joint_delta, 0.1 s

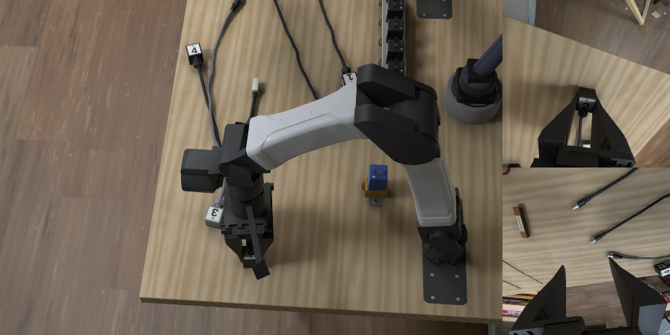R joints 1 26 73 82 90 1, 400 -292 119, -1 0 -100, -1 100 0, 75. L joints 2 16 110 54 94 -82, 378 344 21, -1 6 -100, 99 10 0, 27. Camera 272 926 1281, 8 -51 -86, -100 -8 -5

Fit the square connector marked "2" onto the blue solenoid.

L500498499504500500490
